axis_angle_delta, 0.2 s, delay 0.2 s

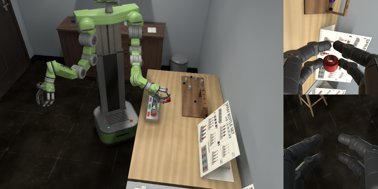R 487 -613 200, 36 -45 -82, -78 -63 1, 25, tips 18 -20 147, 18 20 147, -18 21 147, -18 -21 146. L 724 190 189, 51 72 -47, 11 48 87, 2, tips 18 11 143, 18 -7 142, -18 -20 146, -18 21 146. Base. Camera 1776 -465 1254, -70 30 -65, 38 92 2

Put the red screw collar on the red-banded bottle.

right position: 0.0 0.0 0.0; gripper: 2.5; thumb: 0.0 0.0 0.0; index: 0.0 0.0 0.0; middle: 0.0 0.0 0.0; ring: 0.0 0.0 0.0
left position: -0.3 -3.4 -0.4; rotation: 0.58 0.73 -0.36 36.2; gripper: 0.1; thumb: 0.0 -0.1 0.0; index: 0.0 0.0 0.0; middle: 0.0 1.4 -0.5; ring: 0.0 -1.4 -0.5
base: 0.0 0.0 0.0
